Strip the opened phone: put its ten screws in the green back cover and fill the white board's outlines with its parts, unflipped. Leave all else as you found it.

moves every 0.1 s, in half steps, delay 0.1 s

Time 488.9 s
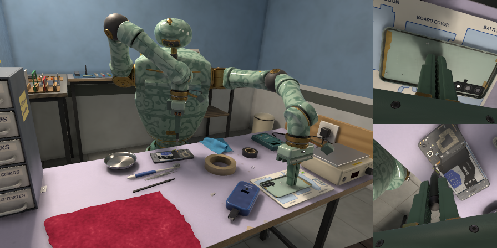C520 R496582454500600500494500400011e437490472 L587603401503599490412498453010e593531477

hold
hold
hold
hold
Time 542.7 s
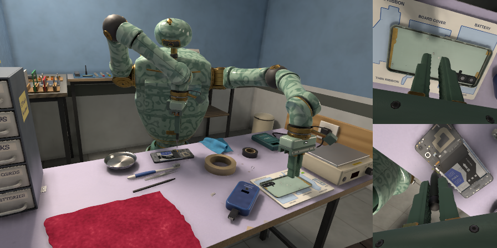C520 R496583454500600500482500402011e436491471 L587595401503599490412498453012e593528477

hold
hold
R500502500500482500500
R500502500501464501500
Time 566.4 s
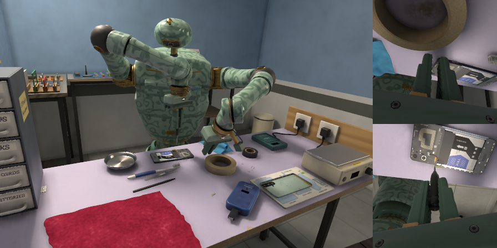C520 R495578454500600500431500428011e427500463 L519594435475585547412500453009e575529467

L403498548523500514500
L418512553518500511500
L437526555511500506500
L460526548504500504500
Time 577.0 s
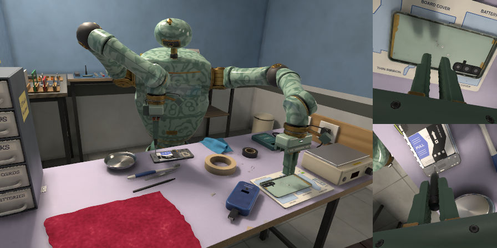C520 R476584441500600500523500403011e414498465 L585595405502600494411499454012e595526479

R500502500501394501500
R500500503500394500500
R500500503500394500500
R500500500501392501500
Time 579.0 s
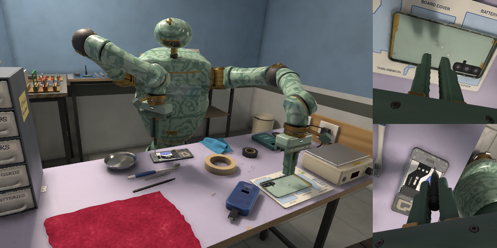C520 R476584441500600500410500543011e411504462 L585595405502600494411499454012e595526479

R499500501500394500500e503500500
R499500501500394500500
R499500499500394500500
R499500499501400501500
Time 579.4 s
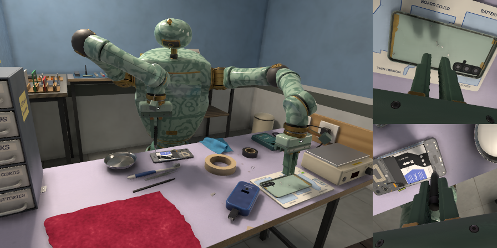C520 R475584441500600500406500465011e411504462 L585595405502600494411499454012e595527479

R500500500499438501500
R500500503499478501500
hold
hold
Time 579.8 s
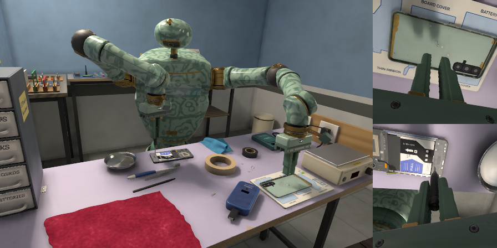C520 R475584441500600500426500432011e411505462 L585595405502600494411499454012e595526479

R499496501
R499492501500502500500
R500488500500514500500
R501490501500532500500
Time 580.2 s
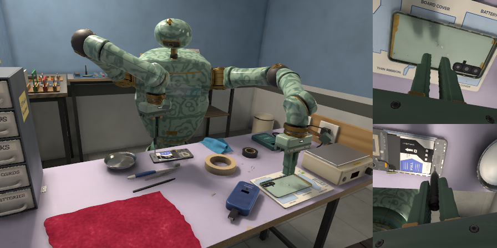C520 R475583441500600500425500434011e410505462 L585595405502600494411499454012e595527479

R500492503499566499500e498492504
R500494503499598499500e503488506
R500496503499612499500 L499498501
R500498500499616499500
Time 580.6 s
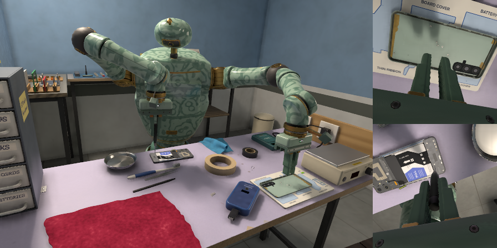C520 R475581441500600500401500485011e411503463 L585595405502600494411499453012e595526479

R500498500499616499500
R501498501499616499500
R501498501499616499500
R500500500499616499500e503494503
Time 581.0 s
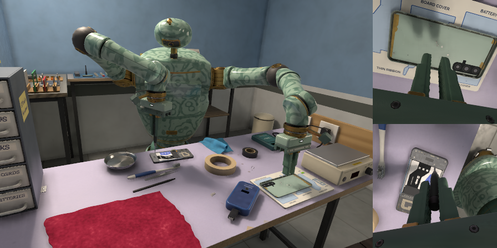C520 R476581441500600500425500567011e411503463 L585595405502600494411499454012e595526479

R499500501499616499500
R500498503499616499500
R501498501499616499500
R500498500499616499500
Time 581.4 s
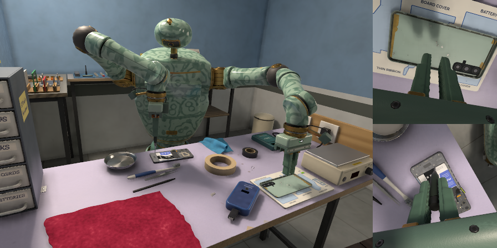C520 R476581441500600500504500600011e412502464 L585595405502600494411499454012e595526479

R500498500497616500500e505488506
R499498501497616500500
R500498503499616499500
R499500501499616499500
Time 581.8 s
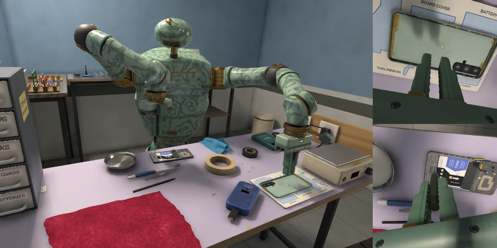C520 R476581441500600500580500561011e412500464 L585595405502600494411499454012e595526479

R500500500499616499500e510490505
R501498501499616499500
R499498501499616499500
R499500501499616499500
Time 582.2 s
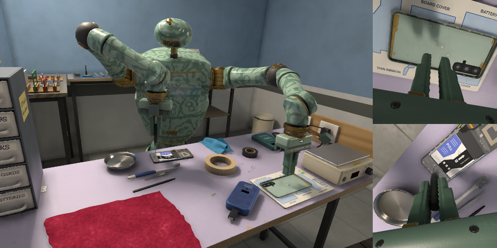C520 R476581441500600500597500478011e414498465 L585595405502600494411499454012e595526479

R499498501500616500500
R500498503500616500500
R500498503499616499500
R499498501499616499500e500500500
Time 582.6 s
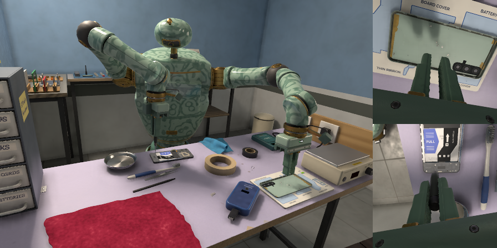C520 R476582441500600500545500411011e414497466 L585595405502600494411499454012e595526479

R500498500499616499500
R501500501499608499500
R500498503500568500500
R500498503500524500500
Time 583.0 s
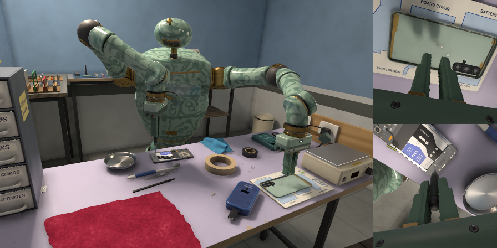C520 R476582441500600500467500406011e415496466 L585595405502600494411499454012e595526479

R499500501500504500500
hold
hold
R500504500
R499508499
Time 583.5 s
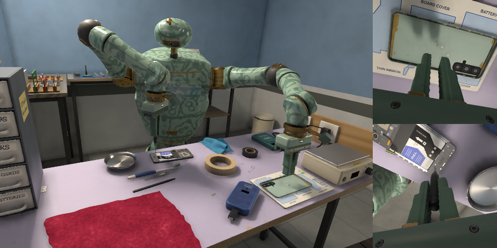C520 R476582441500600500462500407011e415496466 L585595405502600494411499454012e595526479

R499510499
R499506501
R500502503
hold
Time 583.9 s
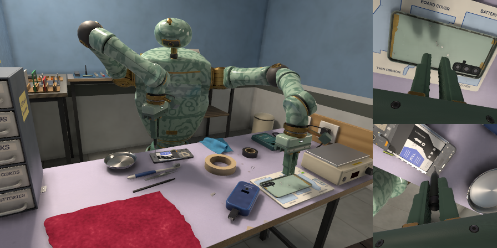C520 R475584441500600500462500407011e415497466 L585595405502600494411499454012e595526479

hold
R500496500
hold
hold
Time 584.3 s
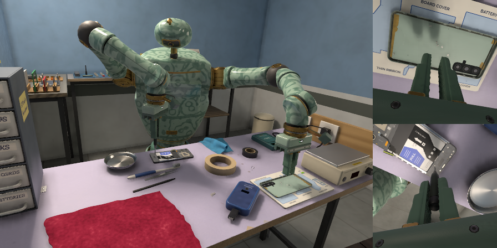C520 R476584441500600500462500407011e415497466 L585595405502600494411499454012e595526479

hold
R499500501
R500502503
hold
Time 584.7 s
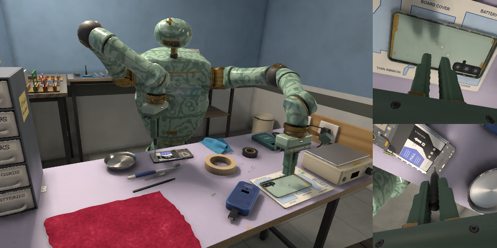C520 R475584441500600500462500407011e415497466 L585595405502600494411499454012e595526479

hold
R500500500
hold
R500500500500498500500
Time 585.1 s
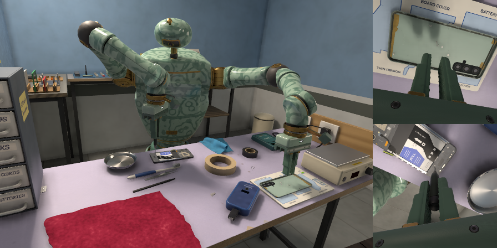C520 R476584441500600500462500407011e415497466 L585595405502600494411499454012e595526479

R500502500500484500500
R499502501500466500500
R499502501500446500500
R500502500500426500500
